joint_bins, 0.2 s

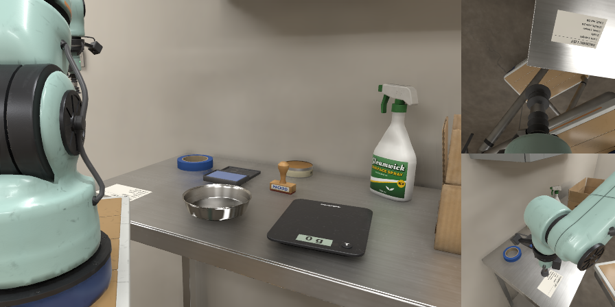R joints -80 27 25 99 -16 55 -137, 250 506 247, 3 4 -100, 93 -37 2, 40. Camera 381 -487 321, 25 94 -24, 97 -25 0

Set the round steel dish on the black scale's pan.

130 126 128 133 128 124 126 255
